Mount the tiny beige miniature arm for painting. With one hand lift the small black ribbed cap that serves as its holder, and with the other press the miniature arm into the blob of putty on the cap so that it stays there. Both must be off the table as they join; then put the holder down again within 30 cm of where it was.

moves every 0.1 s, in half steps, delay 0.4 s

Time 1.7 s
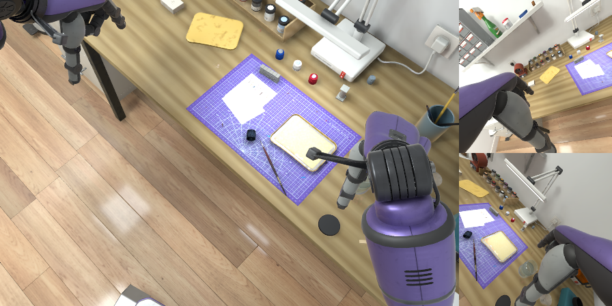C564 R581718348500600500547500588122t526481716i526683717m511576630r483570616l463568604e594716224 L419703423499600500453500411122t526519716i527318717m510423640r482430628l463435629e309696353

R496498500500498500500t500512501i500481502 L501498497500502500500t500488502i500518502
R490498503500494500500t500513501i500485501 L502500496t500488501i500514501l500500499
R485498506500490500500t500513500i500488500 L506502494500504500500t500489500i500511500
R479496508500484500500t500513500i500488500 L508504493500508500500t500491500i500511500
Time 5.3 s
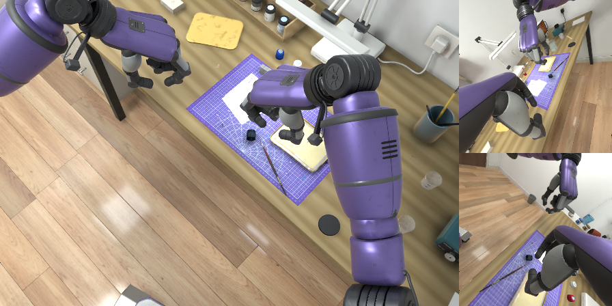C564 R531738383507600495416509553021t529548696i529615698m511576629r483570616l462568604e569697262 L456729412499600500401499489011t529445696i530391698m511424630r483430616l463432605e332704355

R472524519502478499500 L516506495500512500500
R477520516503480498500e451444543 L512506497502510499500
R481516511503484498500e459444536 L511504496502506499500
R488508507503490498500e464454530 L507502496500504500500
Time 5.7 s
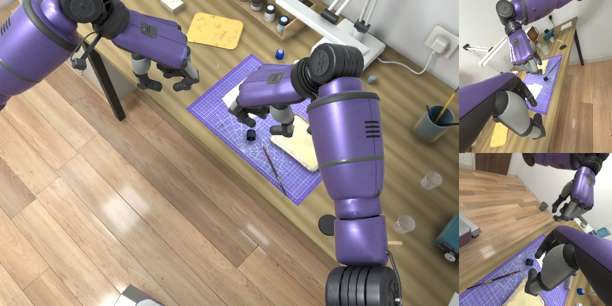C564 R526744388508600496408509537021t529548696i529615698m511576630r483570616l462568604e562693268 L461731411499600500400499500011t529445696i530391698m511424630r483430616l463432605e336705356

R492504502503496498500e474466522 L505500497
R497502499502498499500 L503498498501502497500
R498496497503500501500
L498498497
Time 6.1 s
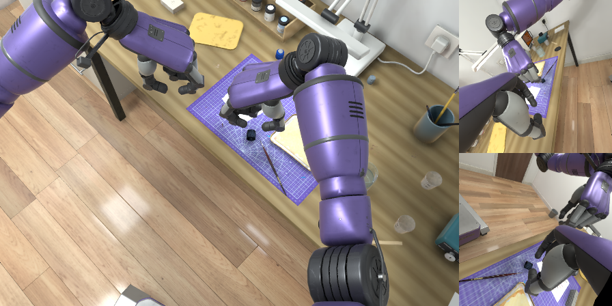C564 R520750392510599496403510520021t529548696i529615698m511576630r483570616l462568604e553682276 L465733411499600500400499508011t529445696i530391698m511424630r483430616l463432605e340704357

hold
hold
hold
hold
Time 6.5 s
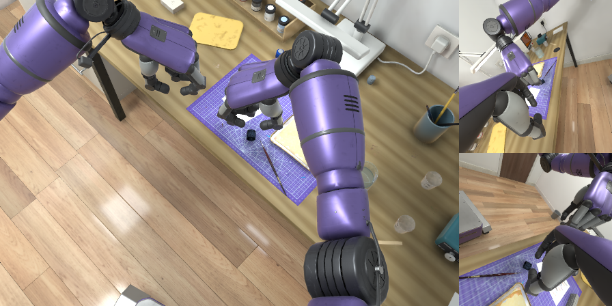C564 R520750393511599497402511519021t529548696i529615698m511576630r483570616l462568604e553682276 L465734411500600500400500509011t529445696i530391698m511424630r483430616l463432605e340705357

L498494497
hold
R497496495
hold
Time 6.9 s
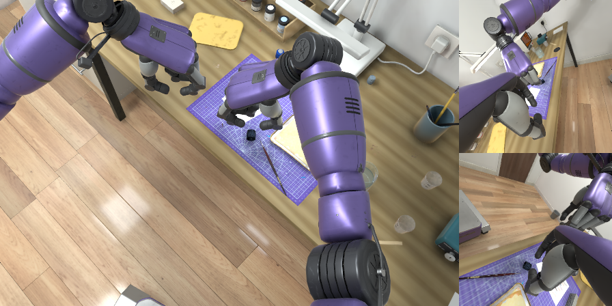C564 R520751393510599498402511519021t529548696i529615698m511576630r483570616l462568604e554682276 L465734411500600500400500509011t529445696i530391698m511424630r483430616l463432605e340705356

R500496496
R500498496
R500502496
R498510497e472472519
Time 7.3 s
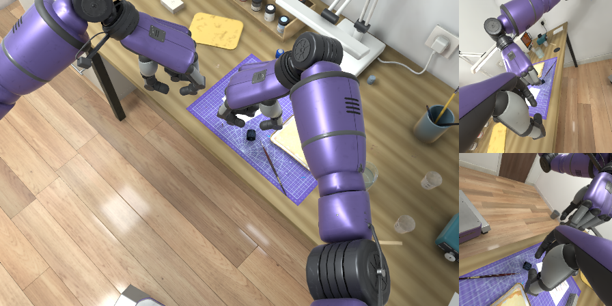C564 R520750393510599498402511519021t529548696i529615698m511576630r483570616l462568604e554682275 L465733410500600500400500509011t529445696i530391698m511424630r483430616l463432605e340705356

R498524497e473472518
R500534496e476476519
R501536495e475480517 L498498497
R501530495e473482518
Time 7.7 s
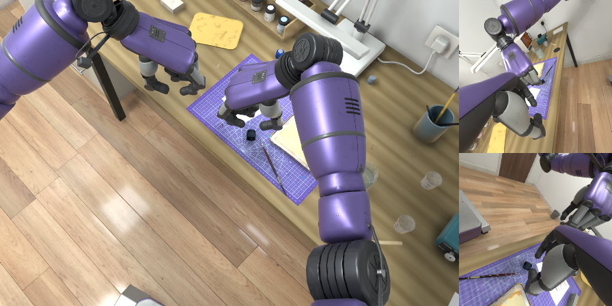C564 R520751393510599498402511519021t529548696i529615698m511576630r483570616l462568604e554682275 L465733410500600500400500509011t529445696i530391698m511424630r483430616l463432605e340705357

R500520496e472480519
R497514495e468484521
R500512496e466486520
R500510496e464484521
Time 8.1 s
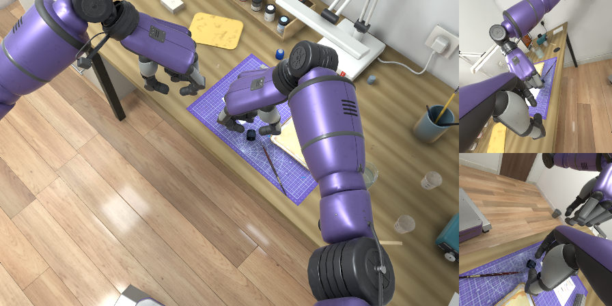C564 R520759393511599497402511519021t529548696i529615698m511576630r483570616l462568604e555681276 L465733410500600500400500509011t529445696i530391698m511424630r483430616l463432605e340705356

R499504494e464484521
Re466484520
R499498494
hold
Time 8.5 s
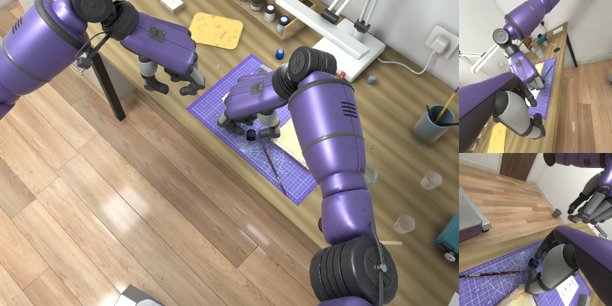C564 R520763393511599497402511519021t529548696i529615698m511576630r483570616l462568604e555680275 L465733410500600500400500509011t529445696i530391698m511424630r483430616l463432605e340705356

Rt501506500i501496500
hold
Rt500505500i500495500
Rt500502500i500496500
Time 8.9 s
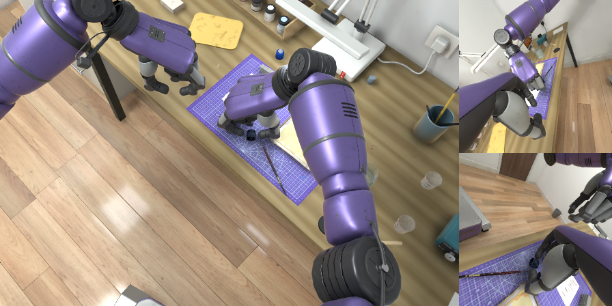C564 R520763393510599498402511519021t529548696i529615698m511576630r483570616l462568604e557680275 L465733410500600500400500509011t529445696i530391698m511424630r483430616l463432605e340705356

Rt500502500i500496500
Rt500502500i500495500
Rt500503500i500495500
Rt500498500i500499500
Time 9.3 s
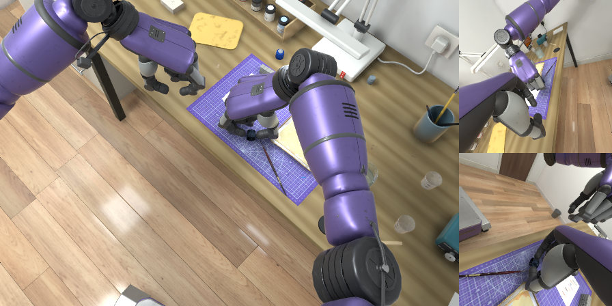C564 R520764393510599498402510519012t529555696i530610698m511576629r483570616l462568604e557680275 L465733410500600500400500509011t529445696i530391698m511424630r483430616l463432605e340705356

Rt500502498i500497498m500501498r500500498l501501498
Rt501507497i502493496m500500495r500500495l501501495
Rt501510497i502491496m500499494r500500495
Rm500500494r500500495l501501496
Rt501509498i501491497m500500494r500501495l501501496
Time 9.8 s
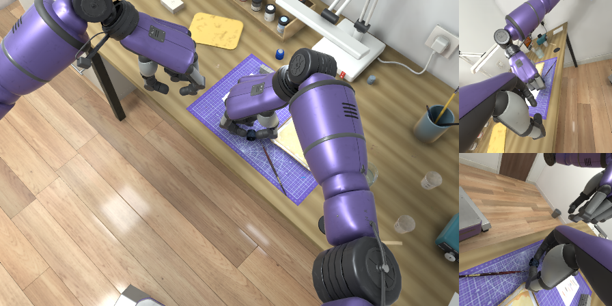C564 R520764393510599498402511519010t529555695i530607698m511576629r483570615l463568604e557680275 L465733410500600500400500509011t529445696i530391698m511424630r483430616l463432605e340705356

Rm500500495r500501495l501501496
Rt500510497i501490497m500500495r499501495l501501496
Rt501510497m500500495r499501495l500501496
Rm500500495r499501495l500501496
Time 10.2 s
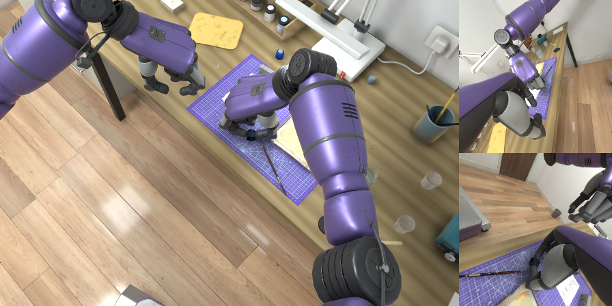C564 R520764393510599498402511519007t530558695i531606697m511576620r483570608l463570597e557680275 L465733410500600500400500509011t529445696i530391698m511424630r483430616l463432605e340705356

Ri502490496m500501496r500501496l500501496
Rm500502497r500502497l500501497
hold
R500488496m500502498r499503499l500501499
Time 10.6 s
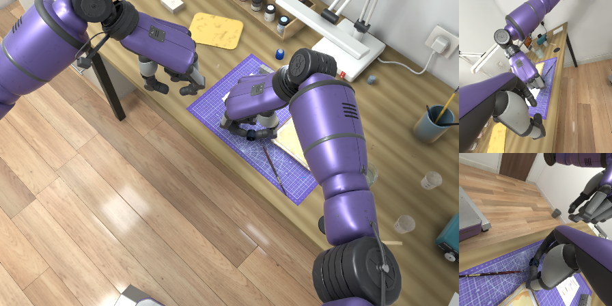C564 R520764393510599498402511519007t529558695i530605698m511576614r483571602l462571593e557680275 L465733410500600500400500509011t529445696i530391698m511424630r483430616l463432605e340705356

R500478496
R497462495e475464521
R496454493502500499500e484468516
R499454494510502497500
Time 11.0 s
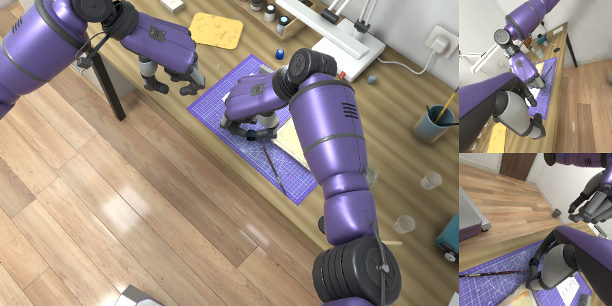C564 R520763393510599498402511519008t530558695i531605698m511578610r483573599l461573589e557680275 L465733410500600500400500509011t529445696i530391698m511424630r483430616l463432605e340705356

R497464488514502496500
R497478483520504495500
R493488481525506495500
R491494477528506493500
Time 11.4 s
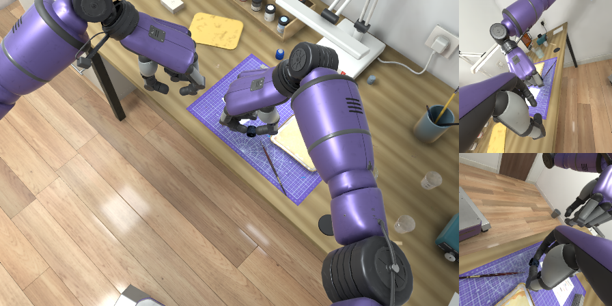C564 R520755393512599501403512520008t530558695i531605698m511579609r482575598l461573589e563678273 L465733410500600500400500509011t529445696i530391698m511424630r483430616l463432605e340705356

R491492477530504492500
R491492477530504492500
R490494476530506492500
R490496476530506492500 L502498499
